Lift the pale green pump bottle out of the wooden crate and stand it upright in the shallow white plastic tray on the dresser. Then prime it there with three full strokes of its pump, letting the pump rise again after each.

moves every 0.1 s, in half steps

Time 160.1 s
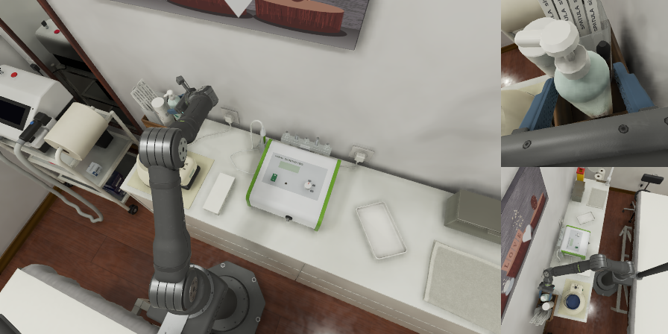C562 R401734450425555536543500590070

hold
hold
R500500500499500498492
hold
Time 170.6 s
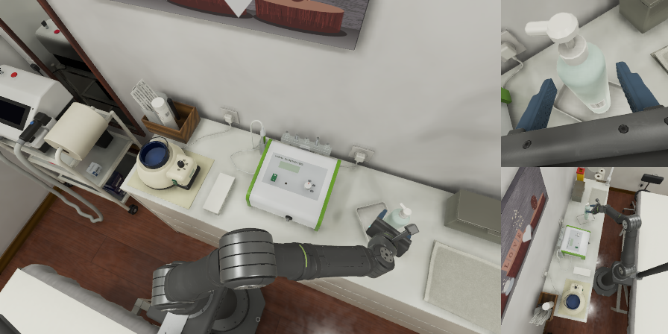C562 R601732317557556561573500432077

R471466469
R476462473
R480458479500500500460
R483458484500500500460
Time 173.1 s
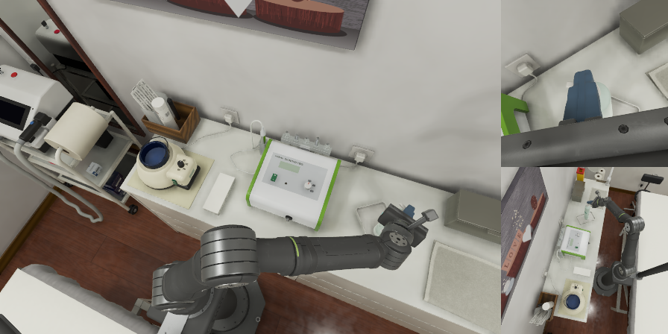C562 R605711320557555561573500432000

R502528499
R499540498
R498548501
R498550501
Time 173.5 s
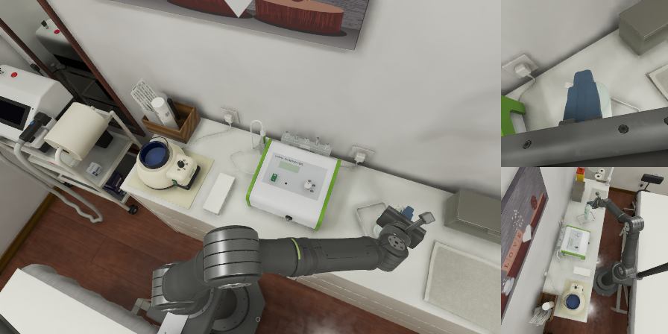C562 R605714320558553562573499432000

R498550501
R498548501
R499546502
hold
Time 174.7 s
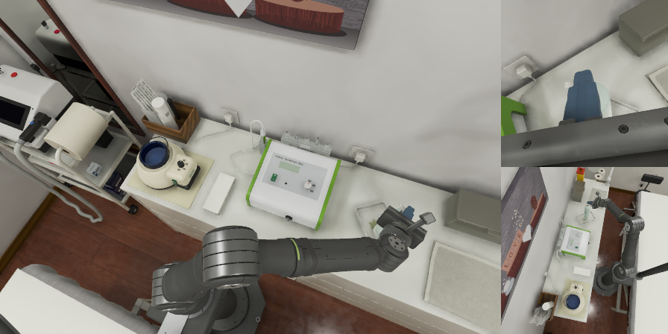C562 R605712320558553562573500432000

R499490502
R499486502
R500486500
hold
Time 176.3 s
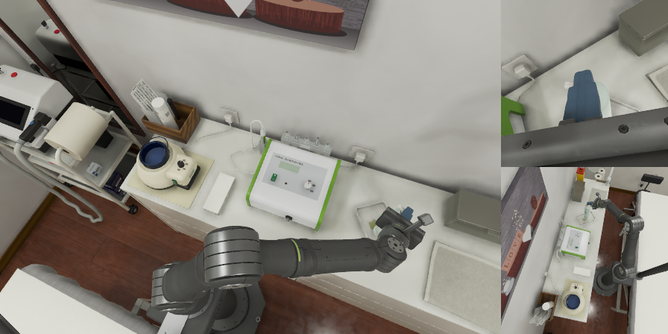C562 R605714320559552562573499432000

R499508502
R499494502
R499490502
R501488502
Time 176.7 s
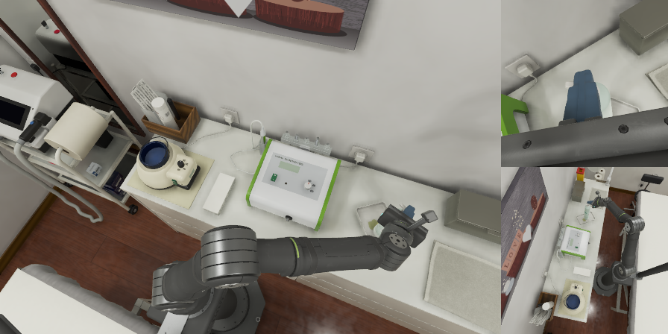C562 R605711320557555561573500432000

R501486502
hold
R500510500
R500522500
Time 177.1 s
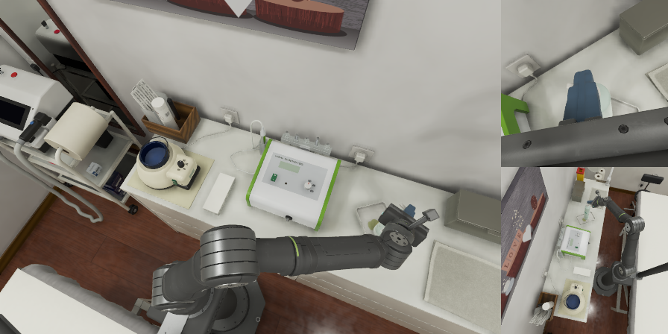C562 R605711320557555561573500432000

R500532500
R498540499
R500550500
R498552501
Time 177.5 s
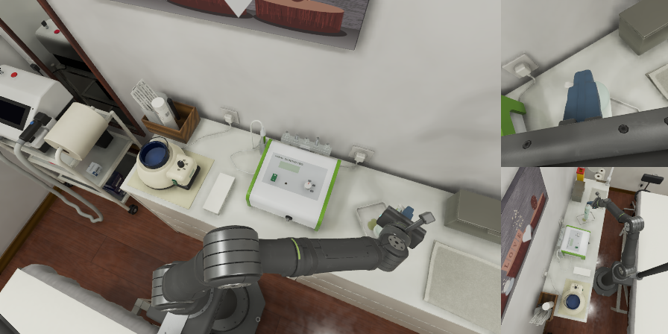C562 R605714320558553562573499432000

R499550502
R499546502
R499546502
hold
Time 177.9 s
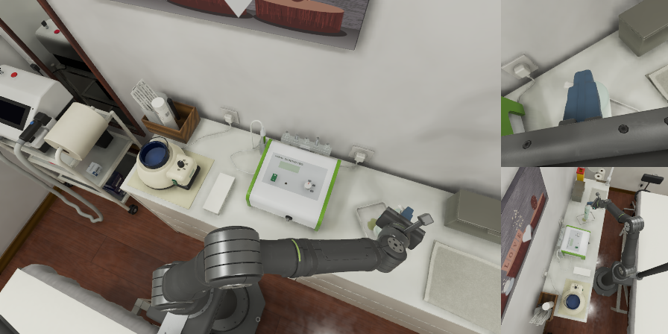C562 R605714320559552562573499432000

hold
hold
hold
R499538502
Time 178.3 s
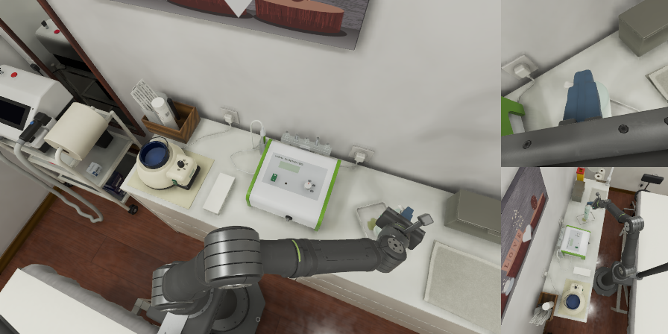C562 R605714320559552562573499432000

R499526502
R499502502
R499484502494498508540
R498474501495498505540
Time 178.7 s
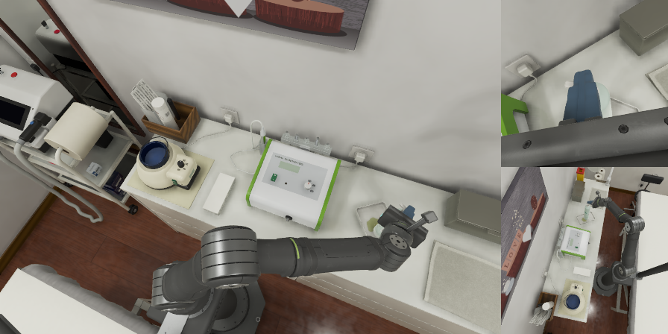C562 R605711320557555562573500432000

R496462499497500503540
R489456491498500501540
R485462483498500501540
R476464473500500500540
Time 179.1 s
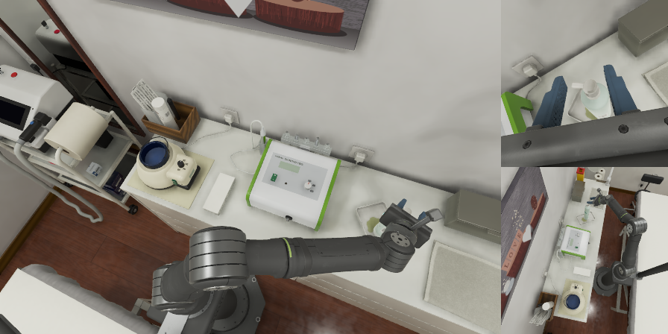C562 R602702317557556561573500432058

R468464467500500500540
R461466457500500500540
R456468452501500502522
R456470452
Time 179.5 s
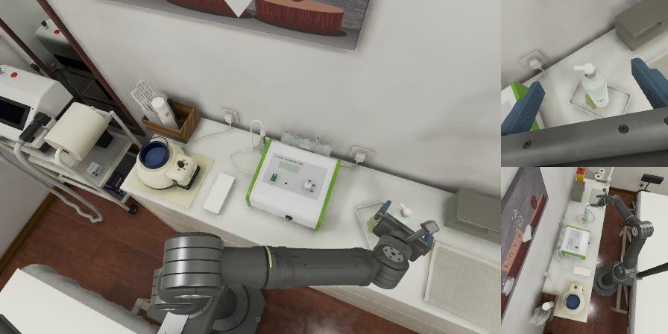C562 R593695308557556561573500432110

R461474457
R473482468
R483490482
R492494492
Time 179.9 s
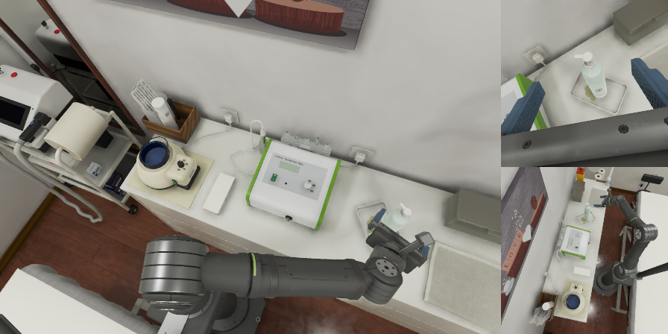C562 R588691302556556561573500432110

R498498499
hold
hold
hold
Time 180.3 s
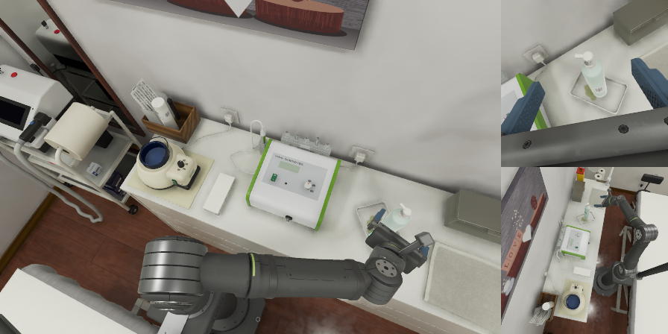C562 R588691302556556561573500432110

hold
hold
hold
hold
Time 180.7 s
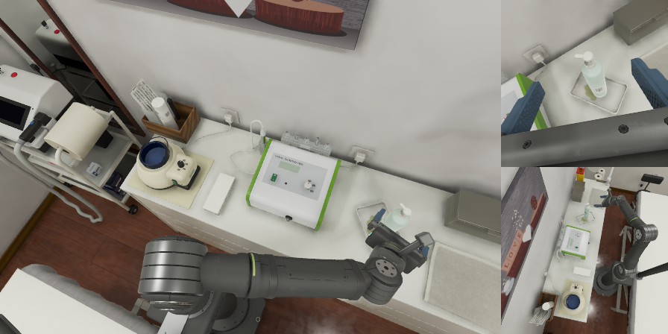C562 R588691302556556561573500432110

hold
hold
hold
hold
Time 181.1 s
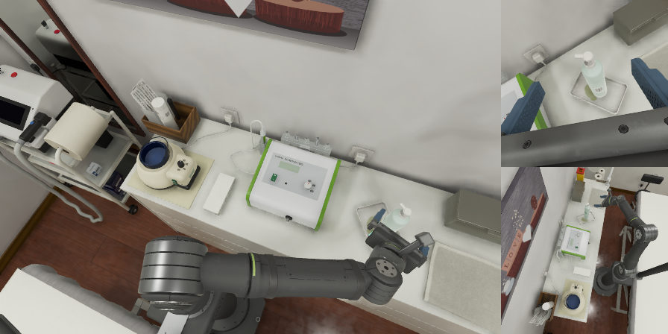C562 R588691302556556561573500432110

hold
hold
hold
hold
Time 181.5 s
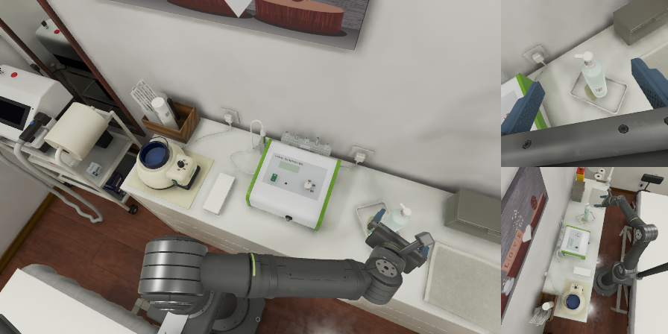C562 R588691302556556561573500432110

hold
hold
hold
hold
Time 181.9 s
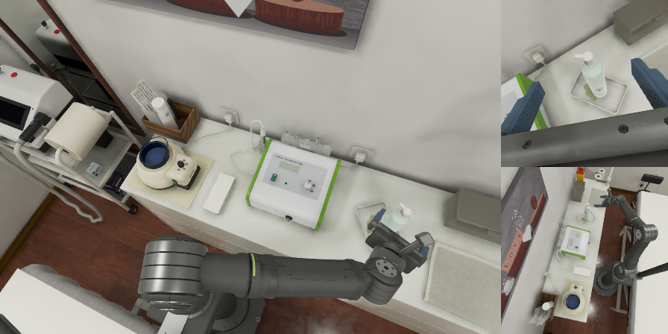C562 R588691302556556561573500432110

done
